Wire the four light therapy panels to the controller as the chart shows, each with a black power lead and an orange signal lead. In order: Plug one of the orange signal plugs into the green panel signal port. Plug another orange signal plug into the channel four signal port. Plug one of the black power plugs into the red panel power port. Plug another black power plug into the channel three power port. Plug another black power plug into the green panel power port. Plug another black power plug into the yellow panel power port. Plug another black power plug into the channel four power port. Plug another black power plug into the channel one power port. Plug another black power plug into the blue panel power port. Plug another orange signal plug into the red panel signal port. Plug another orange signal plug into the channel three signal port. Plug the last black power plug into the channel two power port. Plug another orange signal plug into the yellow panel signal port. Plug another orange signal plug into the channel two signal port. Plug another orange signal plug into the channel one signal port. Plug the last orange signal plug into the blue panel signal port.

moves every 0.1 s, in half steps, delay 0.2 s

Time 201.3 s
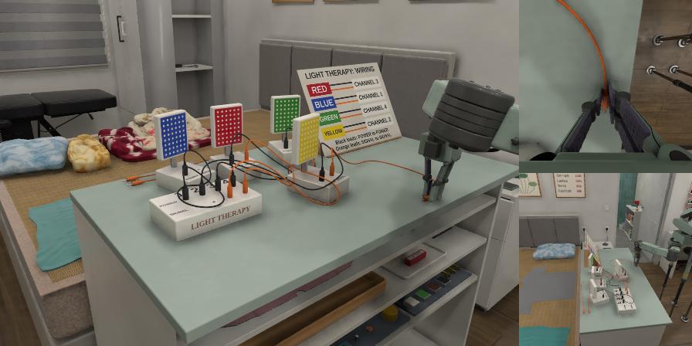C521 R605603489496600497563500422011e577534406

R497476499
R493450498500498500500
R481422495506490493500
R466406490509480486500
R442408484514474481500
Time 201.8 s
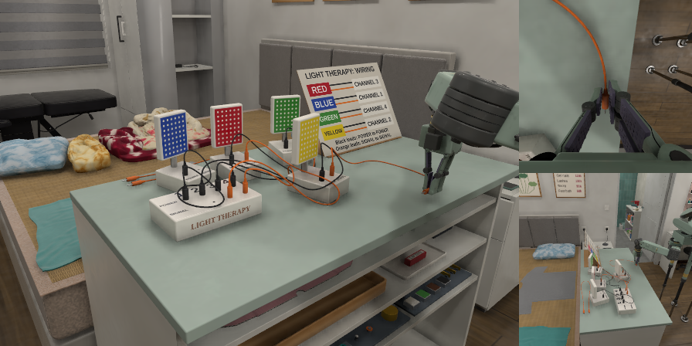C521 R604596489496600498564500423011e578532405

R425424480517472483500
R409438478519472484500
R400450475519472484500
R393462474519470484500
R393472474520472486500
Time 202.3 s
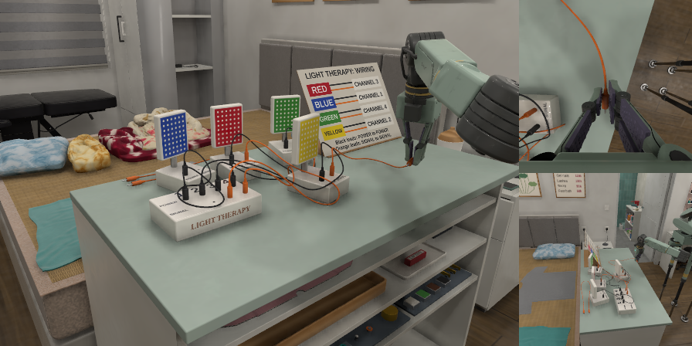C521 R586575484510599514580500440011e580531388

R393478474522472489500
R393482474522472491500
R392484472522472491500
R390488472522472491500
R390492472523470493500
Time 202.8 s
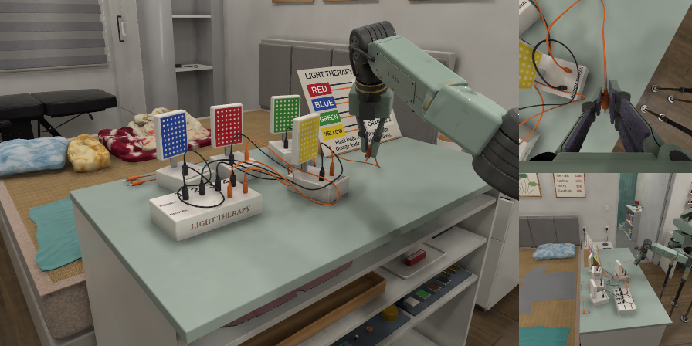C521 R557568476516592536593499463011e582540376

R390494472524470495500
R386494474525470497500
R391496474525472499500
R388500473525472499500
R388502473526472500500
